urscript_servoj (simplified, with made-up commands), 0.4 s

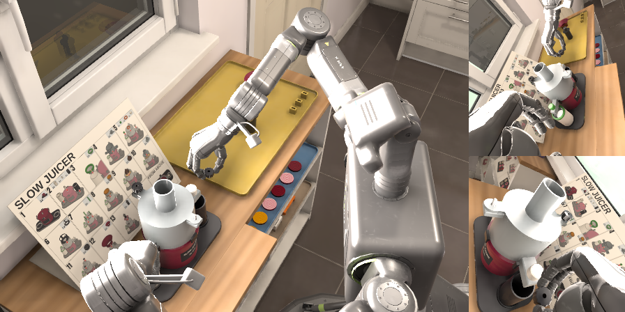R joints 131 55 -110 128 81 -61 53, 430 -149 992, 0 0 -100, 91 42 0, 20, tips 15 28 124, 24 63 125, 6 62 125, -10 42 56, -22 41 51. L joints 102 49 -48 81 114 -107 -31, 461 261 1153, 0 -1 -100, -20 98 0, 32, tips 15 -23 124, 24 -70 125, 6 -70 125, -10 -40 66, -22 -39 59. Torso joints 220. Base. Camera 261 667 1957, 8 -67 -74, -99 -13 0
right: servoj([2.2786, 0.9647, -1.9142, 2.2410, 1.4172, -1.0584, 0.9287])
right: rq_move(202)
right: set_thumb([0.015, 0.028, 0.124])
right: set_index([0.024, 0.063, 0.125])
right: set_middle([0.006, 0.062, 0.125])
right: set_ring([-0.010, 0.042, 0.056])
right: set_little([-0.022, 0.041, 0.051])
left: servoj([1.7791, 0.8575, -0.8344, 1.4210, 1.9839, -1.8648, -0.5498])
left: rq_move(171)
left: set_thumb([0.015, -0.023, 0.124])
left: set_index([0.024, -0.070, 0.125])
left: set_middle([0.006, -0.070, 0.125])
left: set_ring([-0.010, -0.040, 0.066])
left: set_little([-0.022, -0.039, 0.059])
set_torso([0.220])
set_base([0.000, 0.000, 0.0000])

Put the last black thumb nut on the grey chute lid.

right: servoj([2.2865, 0.8412, -1.8084, 2.1065, 1.6919, -0.9947, 0.5694])
right: rq_move(243)
right: set_thumb([0.015, 0.040, 0.121])
right: set_index([0.023, 0.056, 0.123])
right: set_middle([0.006, 0.056, 0.123])
right: set_ring([-0.010, 0.043, 0.056])
right: set_little([-0.021, 0.041, 0.051])
left: rq_move(170)
left: set_little([-0.021, -0.039, 0.059])
set_base([0.000, 0.000, 0.0002])
